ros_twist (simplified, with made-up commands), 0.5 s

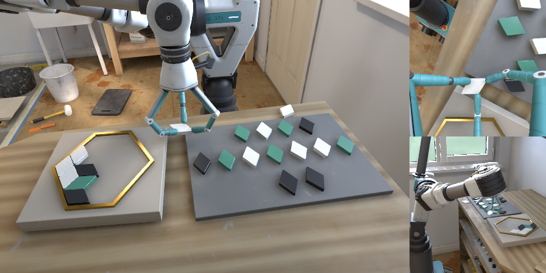R 457 -123 23, 0 0 -100, 100 3 0, 36, tips 0 -23 165, 22 12 167, -22 12 167. Base. Camera 994 -83 458, -77 1 -63, 5 100 -5

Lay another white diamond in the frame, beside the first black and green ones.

twist: {linear: {x: 0.112, y: -0.115, z: 0.013}, angular: {x: 0.00, y: 0.00, z: -0.65}}
gripper: {position: 0.021}
thumb: {thumb_x: 0.000, thumb_y: 0.000, thumb_z: 0.000}
index: {index_x: 0.000, index_y: 0.000, index_z: 0.000}
middle: {middle_x: 0.000, middle_y: 0.000, middle_z: 0.000}
cmd_vel: {linear: {x: 0.000, y: 0.000}, angular: {z: 0.000}}
